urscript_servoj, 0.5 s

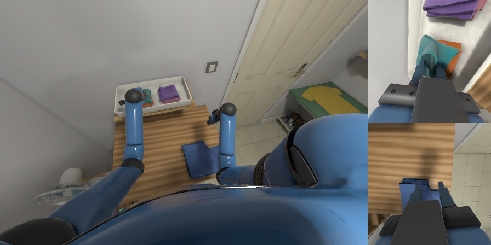R joints 19 4 117 10 -103 -25, 492 -316 1062, 34 6 -94, 17 -99 0, 45. L joints -14 27 96 -10 -77 -78, 716 100 1190, 74 0 -67, -67 0 -74, 28. Torso joints 837. Base. Camera 98 -18 1750, 53 -14 -84, -26 -97 0
servoj([0.3248, 0.0713, 2.0367, 0.1660, -1.7940, -0.4343]) # right
rq_move(134) # right
servoj([-0.2393, 0.4770, 1.6814, -0.1770, -1.3414, -1.3695]) # left
rq_move(179) # left
set_torso([0.837])
set_base([0.000, 0.000, 0.0000])

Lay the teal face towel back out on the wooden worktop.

servoj([-0.2436, 0.4648, 1.7243, -0.1791, -1.3722, -1.3716]) # left
set_base([0.000, 0.000, 0.0002])
